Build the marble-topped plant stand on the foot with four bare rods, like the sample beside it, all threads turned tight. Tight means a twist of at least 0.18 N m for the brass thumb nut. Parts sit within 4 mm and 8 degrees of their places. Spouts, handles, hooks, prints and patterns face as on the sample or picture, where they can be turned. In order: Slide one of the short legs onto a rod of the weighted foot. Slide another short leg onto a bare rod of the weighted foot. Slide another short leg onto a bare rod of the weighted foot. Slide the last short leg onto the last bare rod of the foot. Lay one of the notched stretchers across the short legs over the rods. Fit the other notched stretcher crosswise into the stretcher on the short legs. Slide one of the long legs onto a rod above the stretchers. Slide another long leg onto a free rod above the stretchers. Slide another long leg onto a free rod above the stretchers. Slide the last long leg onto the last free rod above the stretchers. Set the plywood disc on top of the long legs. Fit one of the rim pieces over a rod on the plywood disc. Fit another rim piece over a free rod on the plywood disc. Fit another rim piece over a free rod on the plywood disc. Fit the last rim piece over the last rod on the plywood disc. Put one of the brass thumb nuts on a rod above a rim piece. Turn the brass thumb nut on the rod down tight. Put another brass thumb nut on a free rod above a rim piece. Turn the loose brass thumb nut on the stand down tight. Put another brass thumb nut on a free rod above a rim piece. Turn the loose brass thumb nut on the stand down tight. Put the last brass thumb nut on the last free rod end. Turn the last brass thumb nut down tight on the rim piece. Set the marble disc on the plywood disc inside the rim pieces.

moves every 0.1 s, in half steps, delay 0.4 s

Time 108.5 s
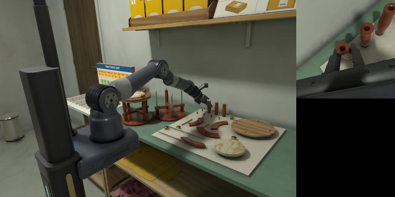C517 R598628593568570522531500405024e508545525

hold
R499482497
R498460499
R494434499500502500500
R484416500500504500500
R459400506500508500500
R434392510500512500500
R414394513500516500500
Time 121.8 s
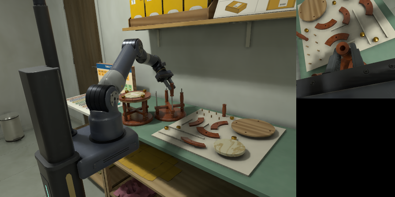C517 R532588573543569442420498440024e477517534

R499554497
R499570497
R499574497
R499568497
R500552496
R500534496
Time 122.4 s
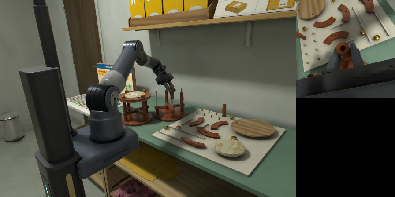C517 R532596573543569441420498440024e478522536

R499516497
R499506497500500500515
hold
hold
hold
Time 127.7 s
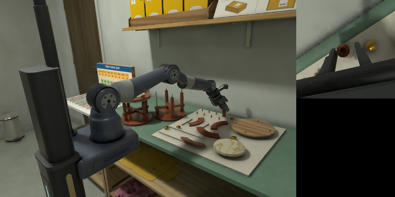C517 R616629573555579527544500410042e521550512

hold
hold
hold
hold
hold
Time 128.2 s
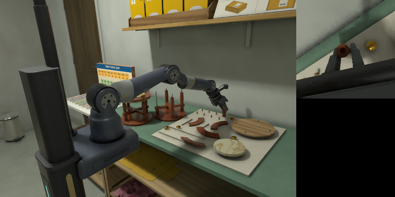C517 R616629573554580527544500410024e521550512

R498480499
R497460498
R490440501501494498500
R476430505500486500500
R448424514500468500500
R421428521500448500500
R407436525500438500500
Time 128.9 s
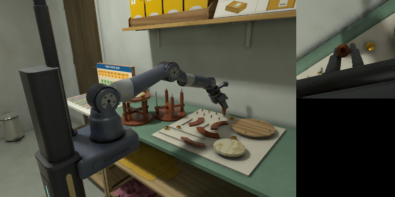C517 R616622573554579528546500411023e520543511

R400446525501434503500
R389450528501428503500
R376448530500420500500
R364448532500412500500
R357452531501408503500
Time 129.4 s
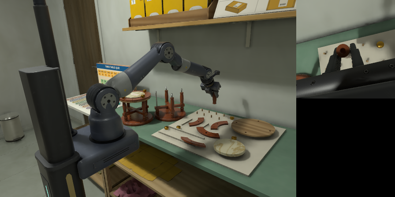C517 R595604579537579549580500440023e513518506

R354454529501404503500
R353458526499404502500
R353460523500404500500
R352464520502404501500
R355466520499404502500
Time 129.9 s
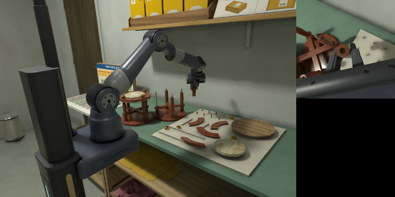C517 R560591587490579560599500516023e505507505

R357472516499404502500
R370480513499412502500
R391490509499424502500
R421500505499444502500
R455508502500468500500
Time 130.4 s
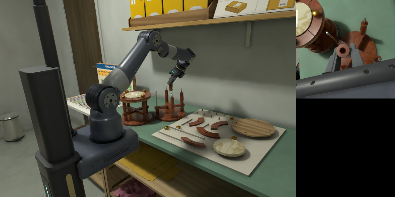C517 R521581593447579531550500586023e498509515

R480506498500486500500
hold
hold
hold
hold
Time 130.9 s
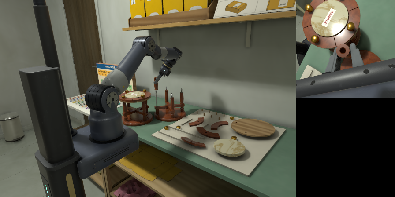C517 R503582595438579505509501600023e492515524

hold
hold
R502498497
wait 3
R499500497
R499504497
R499508497
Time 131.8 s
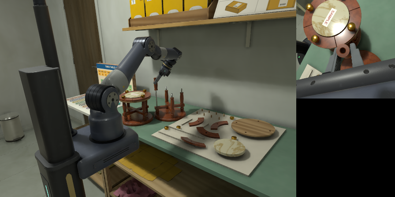C517 R503582595438579505509501600023e492515524

R499510497
R499510497
R499510497
R499510497
R499510497
R499510497
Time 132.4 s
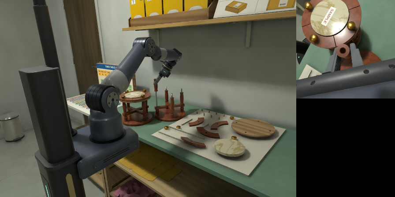C517 R503584595438579505509501600023e493516525

R499510497
R499508497
R499504497
hold
hold
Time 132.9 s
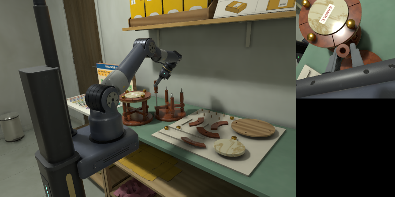C517 R503587595438579505509501600023e493517525

R499512497
R499530497
R501554498
R501570498
R499576497
R499568497
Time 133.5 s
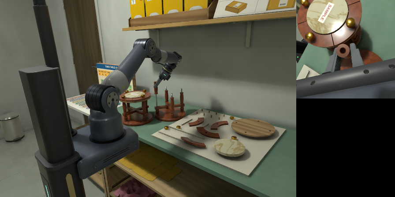C517 R503590595438579505509501600023e493518526

R499550497
R499534497
R499516497
R501504498500500500516
hold
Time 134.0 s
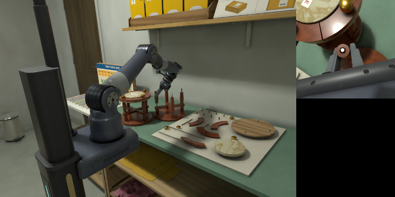C517 R503608595438579505509501600023e496527529

hold
hold
hold
hold
R499482497
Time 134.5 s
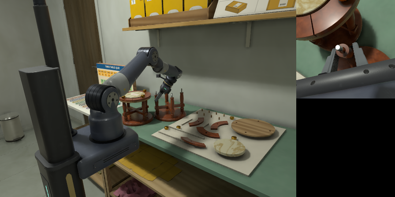C517 R503612595438579505509501600039e496528529

R499460497
R499430497
R500410496
R511410485499506506500
R526424471496516514540
R550446446496530528540
R572460424494544538538
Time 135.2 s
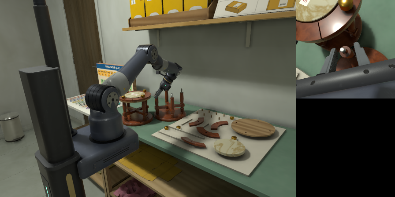C517 R503601595438579505509501600039e494521527

R586478411494552543500
R588492408493554544500
R591502407492552546500
R593508411492552546500
R594514409494554547500
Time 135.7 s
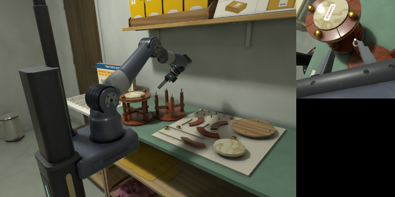C517 R516585582426564520534510594064e505515513

R594518409495554545500
R596522410493552544500
R598524411493552544500
R597526413493552544500
R598530411493552544500
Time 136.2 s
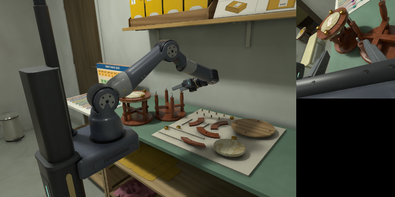C517 R541587558424533556565538566080e523522492

R599534409493552544500
R600536410493552544500
R600536410491552543500
R601540409491552543500
R600544408493552544500
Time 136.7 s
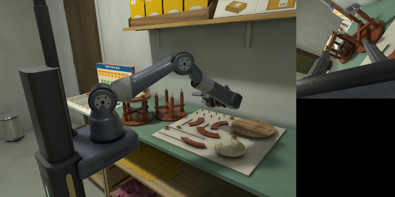C517 R568595534451511587565570528080e534535471

R600546408494552543500
R600550408492552542500
R596552410490550541500
R589554415491546539500
R578552425494542534500
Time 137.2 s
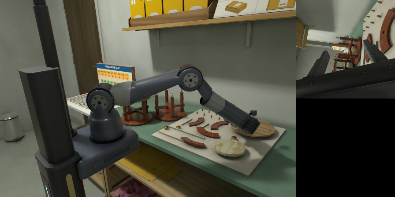C517 R596606509494506600536593497080e537548452

R554542450496530523500
R529530473496516511500
R512516491497508505500
hold
R499496502
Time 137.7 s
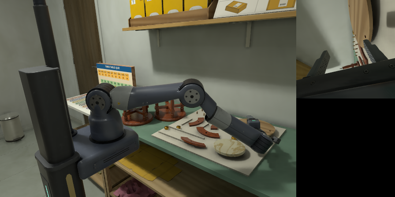C517 R620620486531516594497599484080e536559443

hold
hold
hold
R496498502
R495498504
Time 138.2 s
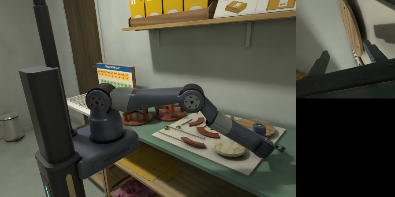C517 R623623484535519592492598483080e536560442

hold
hold
hold
R504504514
R508510526
R511514537
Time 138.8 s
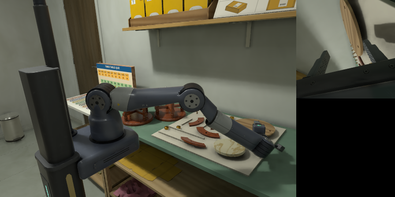C517 R622623485535519592492598482080e536560443

R513510538
R511508532
R507504527
R507504525
R508502526
R506504522
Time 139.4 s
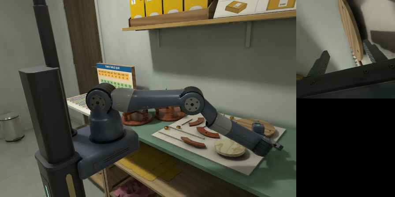C517 R625626492535519592492598482080e537566448

R504502516
R502500508
hold
hold
R498496499500500500460
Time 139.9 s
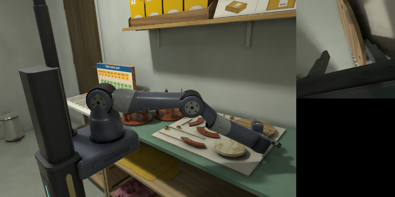C517 R628628499535519592492598482080e537570451

R498496499500500500460
R497498501500500500460
R497498501498500499460
R499498502498500499460
R498498499501500498460
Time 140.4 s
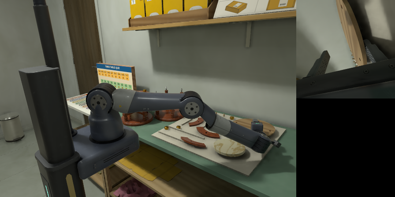C517 R628628499535519592492598482074e537571451

R498498499501500498460
R498496499500500500467
hold
R497498501
hold
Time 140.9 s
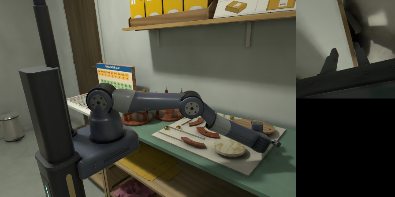C517 R628628499535519592493598482029e537571451

hold
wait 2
R498482499
R497462501
R493434505501498498500
R482418515503494499500
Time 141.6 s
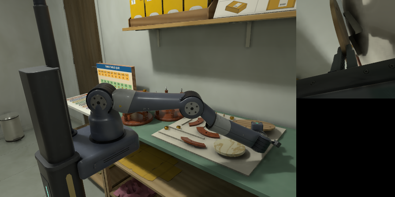C517 R628628499535519592492598482007e537571452

R464412530504490500500
R447416548504484500500
R432424562505480499500
R424436567505478499500
R420446569507478500500
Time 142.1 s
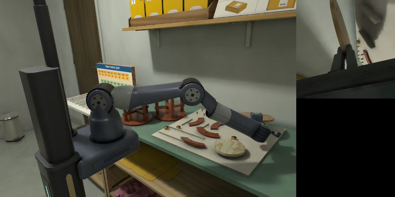C517 R625612503532519593493598482007e537552453

R418452573506476501500
R417458575506476501500
R415462575507474500500
R413466574507474500500
R412470576506474501500
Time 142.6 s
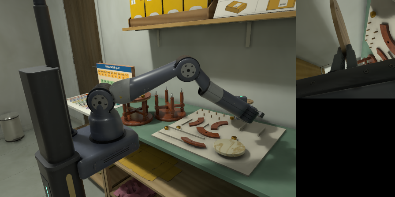C517 R605596521513515598496599485007e533532461

R412474576506474501500
R413478574509476501500
R413480574509476501500
R413482574507474500500
R413488574506474501500
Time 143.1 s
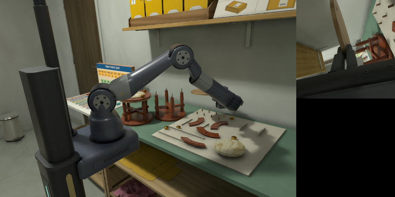C517 R582588541489511599498599489007e529522473

R410492575506474501500
R413496574507476500500
R415502571507476500500
R420514567506476501500
R427522562506478501500
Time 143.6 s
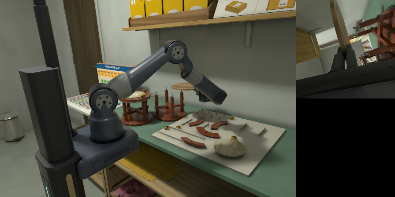C517 R559584562466505594499600494007e524520487

R451528541504486500500
R473528519503494502500
R491516504502498501500
hold
hold
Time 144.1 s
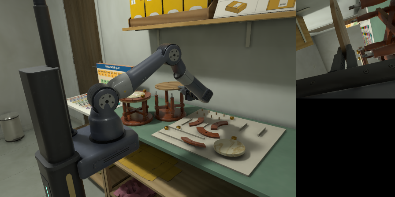C517 R539589579448501586500600499007e520525501

R499496497502500501500
hold
R499500497
R501504498
R501508498
R499510497503500502500
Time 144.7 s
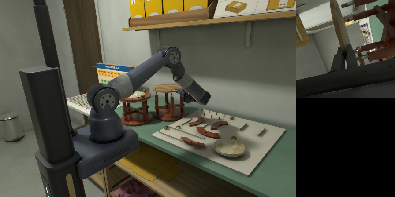C517 R538591580447501585500600499007e521527502

R499510497
R499508497
R498508499
R498508499
R498510499
